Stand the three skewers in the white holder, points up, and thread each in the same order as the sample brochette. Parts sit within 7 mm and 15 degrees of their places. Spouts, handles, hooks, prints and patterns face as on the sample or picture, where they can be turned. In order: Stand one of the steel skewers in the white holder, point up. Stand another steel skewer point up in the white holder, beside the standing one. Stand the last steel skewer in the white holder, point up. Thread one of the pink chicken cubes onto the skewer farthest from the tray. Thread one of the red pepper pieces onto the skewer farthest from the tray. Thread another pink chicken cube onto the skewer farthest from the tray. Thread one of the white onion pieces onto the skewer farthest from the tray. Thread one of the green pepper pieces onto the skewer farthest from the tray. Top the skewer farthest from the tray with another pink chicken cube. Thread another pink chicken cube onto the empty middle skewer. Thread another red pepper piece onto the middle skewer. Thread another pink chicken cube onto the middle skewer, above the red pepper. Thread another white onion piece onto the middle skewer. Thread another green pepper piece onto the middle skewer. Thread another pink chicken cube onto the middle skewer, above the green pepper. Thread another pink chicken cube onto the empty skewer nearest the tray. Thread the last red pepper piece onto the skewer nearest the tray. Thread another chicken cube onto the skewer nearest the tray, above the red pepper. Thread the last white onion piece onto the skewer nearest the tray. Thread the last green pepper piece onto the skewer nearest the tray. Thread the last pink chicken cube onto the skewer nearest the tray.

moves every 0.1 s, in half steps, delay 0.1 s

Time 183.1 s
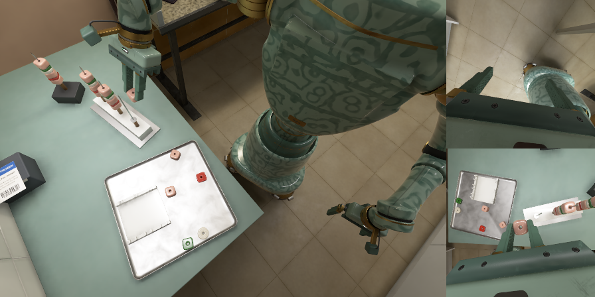C565 R446608336474590465420500560027e454568427 L615686270500600500415500553110e670634317

R445500515
R458502511
R476510506
R490520503
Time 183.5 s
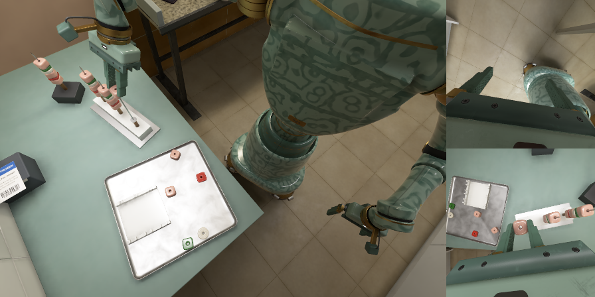C565 R435609339474590465420500560027e455568430 L615686270500600500415500553110e670634317

R498530501
R501544502
R501564502
R500580500
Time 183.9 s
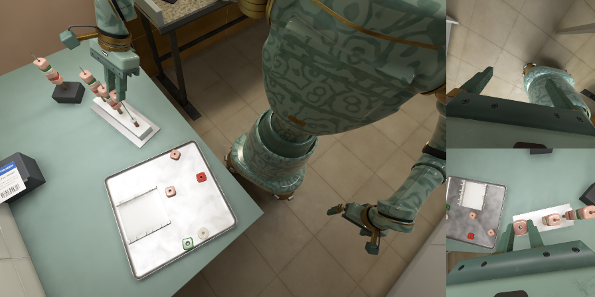C565 R434614339473590465420500560027e456568431 L615686270500600500415500553110e670634317

R500588500
R503588501
R503586501
R501576502
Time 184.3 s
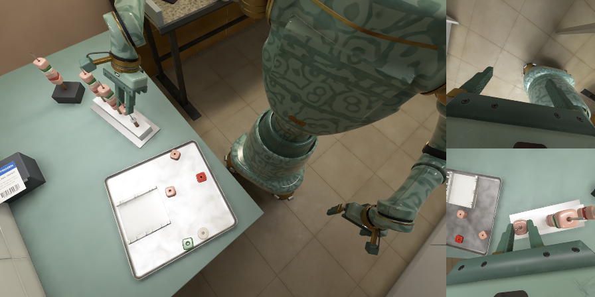C565 R434631339473590464420500560027e455569430 L615686270500600500415500553110e670634317

R501562502
R501538502
hold
hold
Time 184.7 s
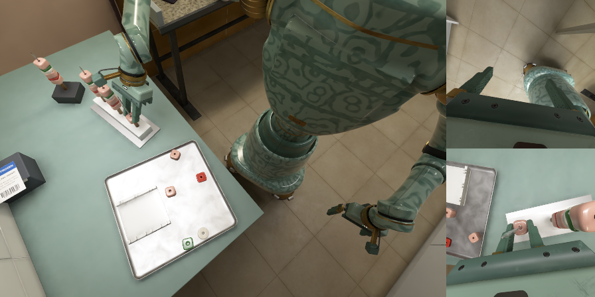C565 R434641339473589464420500560027e454571428 L615686270500600500415500553110e670634317

hold
R500510500
R500502500501500497511
hold
hold
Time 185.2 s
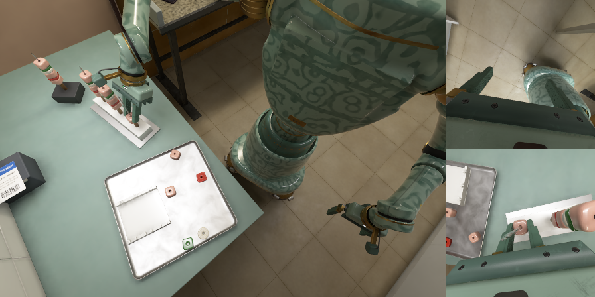C565 R434641339474590464420501560032e454571429 L615686270500600500415500553110e670634317

hold
R505496504
R519490524
R537484541500502500500e524488542
